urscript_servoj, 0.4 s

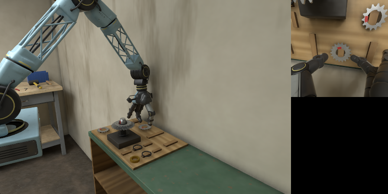R joints -11 37 3 106 -15 39 -73, 696 110 57, 1 -14 -99, -15 98 -14, 67, tips 0 -47 172, 30 125 157, 0 44 174, -30 122 159. Torso joints 543. Camera 206 -837 505, 45 85 -28, 88 -47 -2
servoj([-0.1930, 0.6543, 0.0468, 1.8415, -0.2647, 0.6830, -1.2782])
rq_move(142)
set_thumb([0.000, -0.047, 0.172])
set_index([0.030, 0.125, 0.157])
set_middle([0.000, 0.044, 0.174])
set_ring([-0.030, 0.122, 0.159])
set_torso([0.543])

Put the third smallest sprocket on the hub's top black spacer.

servoj([-0.2018, 0.6717, 0.0336, 1.8537, -0.2747, 0.6455, -1.2542])
set_thumb([0.000, -0.046, 0.172])
set_middle([0.000, 0.043, 0.174])
set_ring([-0.030, 0.126, 0.156])
